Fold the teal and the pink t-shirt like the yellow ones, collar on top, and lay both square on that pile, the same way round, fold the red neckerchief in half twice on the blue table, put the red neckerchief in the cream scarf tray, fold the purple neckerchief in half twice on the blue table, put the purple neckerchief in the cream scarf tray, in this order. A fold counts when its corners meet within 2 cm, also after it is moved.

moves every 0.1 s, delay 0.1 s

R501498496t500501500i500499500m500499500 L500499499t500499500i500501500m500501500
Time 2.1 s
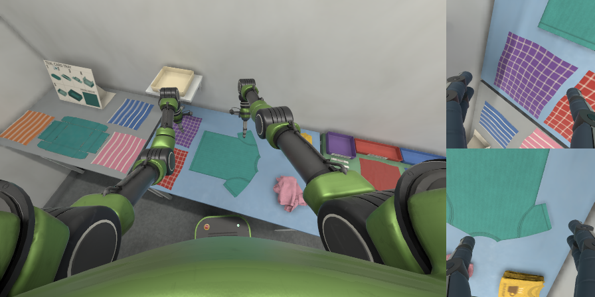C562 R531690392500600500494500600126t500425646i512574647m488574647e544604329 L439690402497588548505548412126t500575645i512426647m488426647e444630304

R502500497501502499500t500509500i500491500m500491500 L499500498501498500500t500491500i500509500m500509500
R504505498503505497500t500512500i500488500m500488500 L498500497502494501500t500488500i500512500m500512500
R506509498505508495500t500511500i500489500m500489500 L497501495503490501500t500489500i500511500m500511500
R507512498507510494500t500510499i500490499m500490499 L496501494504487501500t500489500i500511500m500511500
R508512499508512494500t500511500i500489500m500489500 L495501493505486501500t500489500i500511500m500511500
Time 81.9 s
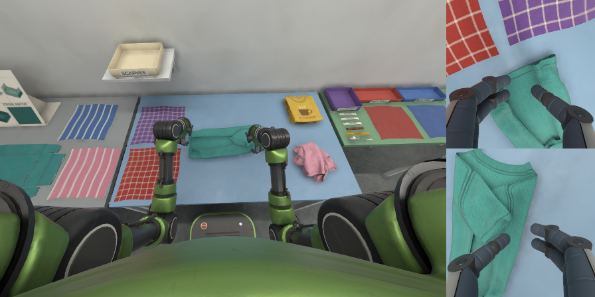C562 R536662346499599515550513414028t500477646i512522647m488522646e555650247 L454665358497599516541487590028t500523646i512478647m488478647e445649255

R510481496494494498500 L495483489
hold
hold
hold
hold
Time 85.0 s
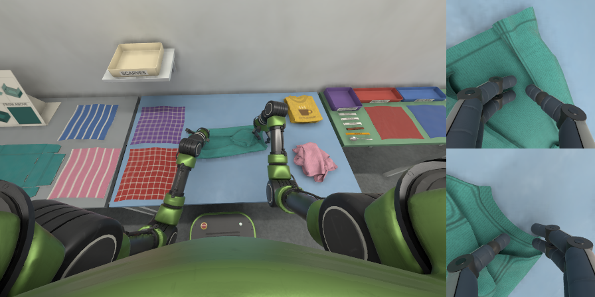C562 R556681366525596485581470450029t500477645i512523647m488523646e555643282 L473681364497591541549466580012t500516646i512486647m488487646e445650245

Lm500498501
R500501499500500500500
hold
R500501498t500498500 L500501500
R499501495 L499501502500501500500m500497501
R499501492500501500500 L498501506500502500500
R498501488t500498501 L496501510500503500500
R497501485 L495501514500504500500
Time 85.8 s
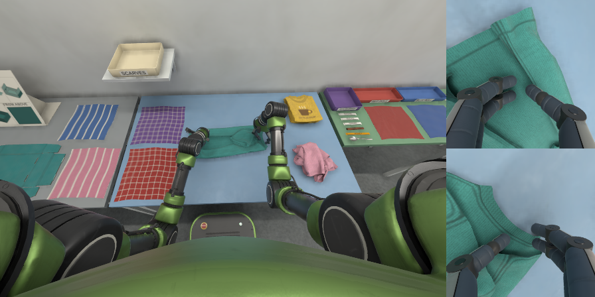C562 R556682365525596485581471450030t500477645i512523647m488523646e555644281 L473682366497591541550466579012t500516646i512486647m488487646e445650245

R495501482500501500500 L494501517500504500500m500496502
R494501479499502500500 L495501519500505500500
R493501477t500497501 L495501521500505500500
R492501475499502500500 L496501522500506500500m500495502
R490501475 L497501523500506500500
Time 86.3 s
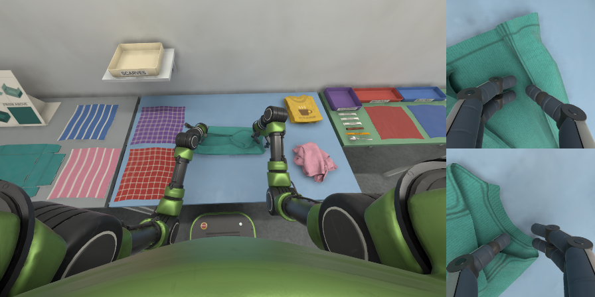C562 R554681358524596485580471448030t500477645i512523647m488523646e555646275 L471682373500591541555466576012t500516646i512486647m488487646e446650251

R489501475500502500500t500497501 L498501523500506500500
R487501476 L499501523500506500500
R487501477499502500500 L500501522501505500500m500495502
R488501478t500497501 L500501520501505500500m500494502
R488501480499502499500 L501501517501505501500
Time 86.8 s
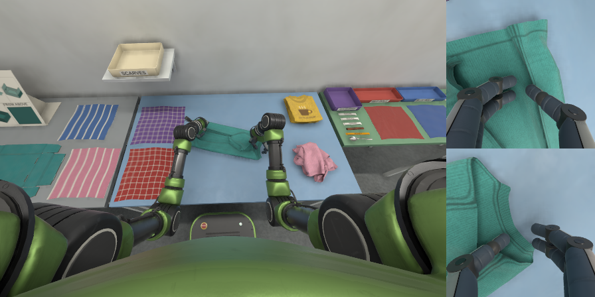C562 R549681350524596484579472446030t500476645i512523647m488523646e554648267 L471681381503591541560466572012t500516646i512486647m488486646e447648260

R489502483 L501501514
R491502486 L502502511500503500500
R494502491 L501502507500502500500m500495503
hold
L500502502
